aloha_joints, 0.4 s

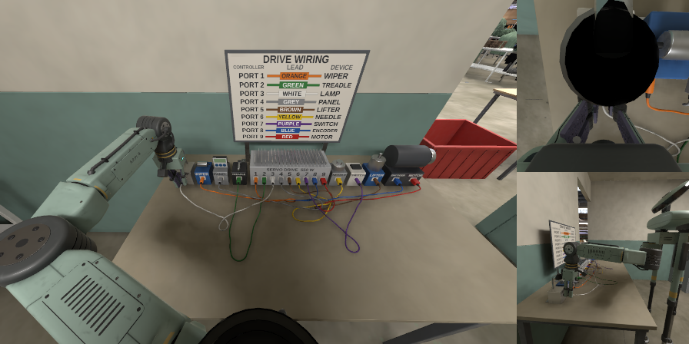R joints -71 96 86 80 -94 -87 -10, 767 304 53, 14 0 -99, 2 -100 0, 12. Torso joints 601. Base. Head 0 40. Camera 241 0 540, 77 0 -64, 0 -100 0
[-1.244, 1.682, 1.500, 1.397, -1.647, -1.524, -0.180, 0.10, 0.601, 0.000, 0.000, 0.000, 0.000, 0.697]

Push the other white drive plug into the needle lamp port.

[-1.244, 1.682, 1.500, 1.397, -1.647, -1.524, -0.180, 0.23, 0.601, 0.000, 0.000, 0.000, 0.000, 0.696]
